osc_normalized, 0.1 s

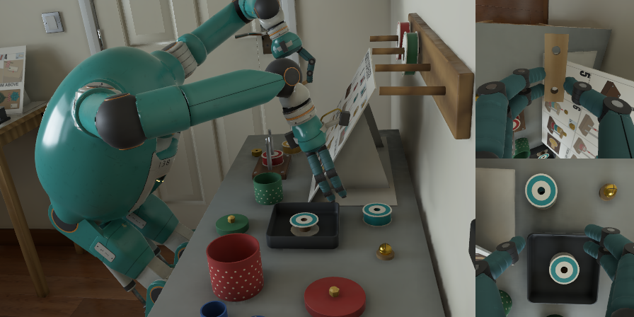R 631 -288 860, 35 4 -94, 15 -99 2, 71, tips 0 -45 145, 12 43 146, -12 44 147. L 495 224 941, 38 -2 -92, 92 7 38, 18, tips 0 18 144, 12 -17 145, -12 -17 146. Base. Camera 735 -1157 1287, -30 88 -38, 95 27 -12

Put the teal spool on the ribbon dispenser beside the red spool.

[0.082, 0.021, 0.038, 0.018, -0.025, 0.119, -0.15, 0.000, 0.000, 0.000, 0.000, 0.000, 0.000, 0.000, 0.000, 0.000, 0.000, 0.000, 0.000, 0.000, 0.000, 0.000, 0.95, 0.000, 0.000, 0.000, 0.000, 0.000, 0.000, 0.000, 0.000, 0.000, 0.000, 0.000, 0.000]
